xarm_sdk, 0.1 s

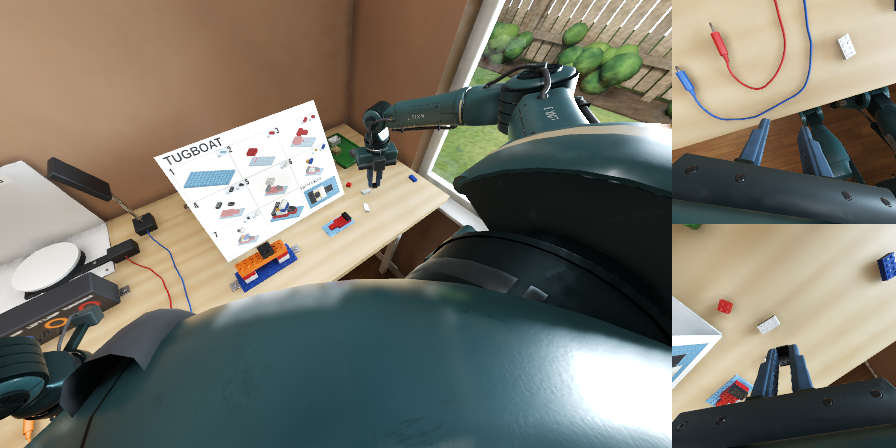R 439 -467 849, -9 -3 -100, -48 -87 7, 15. L 298 218 869, -1 -1 -100, -52 -85 1, 38. Base. Head -37 54. Camera 88 -45 1348, 47 -36 -80, -61 -79 0
right.set_servo_cartesian([438.9, -467.2, 849.4, 176.1, 3.5, -29.0])
right.set_gripper_position(115)
left.set_servo_cartesian([298.0, 218.0, 869.2, 179.2, 0.2, -31.3])
left.set_gripper_position(291)
base.move(0.0, 0.0, 0.0)
head.move(-37.4, 53.5)

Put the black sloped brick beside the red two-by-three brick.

right.set_servo_cartesian([419.7, -444.4, 853.3, 175.4, 4.8, -12.6])
right.set_gripper_position(0)
left.set_servo_cartesian([298.0, 218.1, 869.3, 179.2, 0.2, -31.3])
base.move(0.1, 0.1, 0.0)
